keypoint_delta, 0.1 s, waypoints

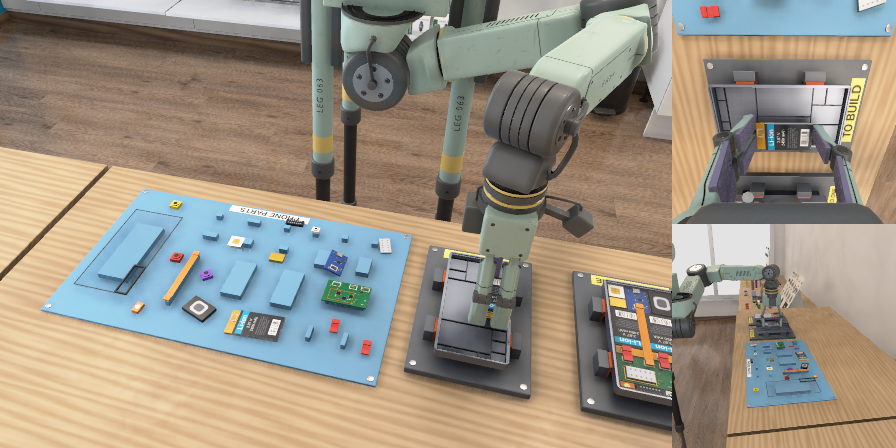R 190 518 469, 2 100 -1, 26 1 97, 70. Camera 1433, 0 66 75, 100 0 0

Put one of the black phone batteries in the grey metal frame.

R500508502497500504495500496
